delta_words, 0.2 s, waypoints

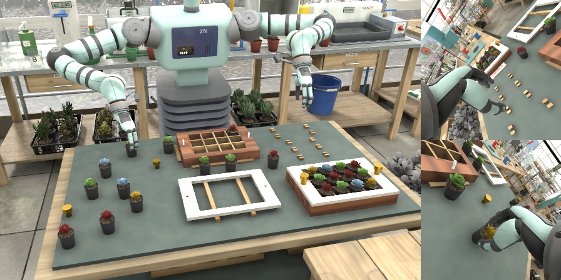R -270 643 1113, 0 100 1, 46 0 -89, 33, tips 13 16 104, 18 61 105, 3 62 105. L 312 526 1209, 0 100 0, -21 0 98, 50, tips 13 -8 105, 18 -71 106, 3 -70 105. Base. Camera 699, 0 49 87, 100 0 0

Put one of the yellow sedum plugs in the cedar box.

R up 20 close 15t500503499i500497500m500498499 L right 0 close 1t500500500i500500500m500500500 B500500500
